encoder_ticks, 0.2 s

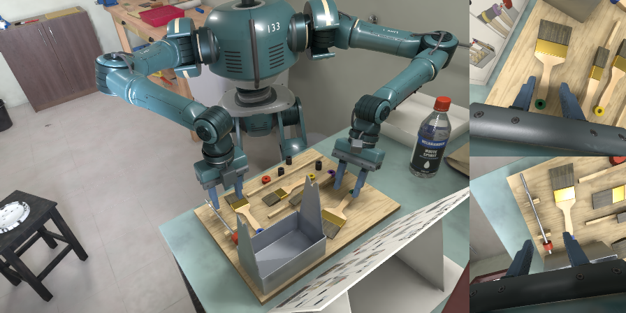R joints 102 25 -109 83 -77 78 -150, 517 -116 891, -1 -1 -100, -42 91 0, 50. L joints 77 58 -90 113 -106 58 -169, 471 187 832, 29 -30 -91, -71 -70 0, 40. Torso joints 331. Base. Camera 1069 -49 1433, -79 -5 -61, 4 99 -13
3207,2334,808,2995,1169,2940,341,50,2921,2712,1023,3332,846,2705,130,40,331,0,0,2048

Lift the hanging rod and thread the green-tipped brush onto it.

3151,2270,812,2854,1158,2925,233,45,2921,2711,1023,3332,846,2704,130,40,331,0,0,2048
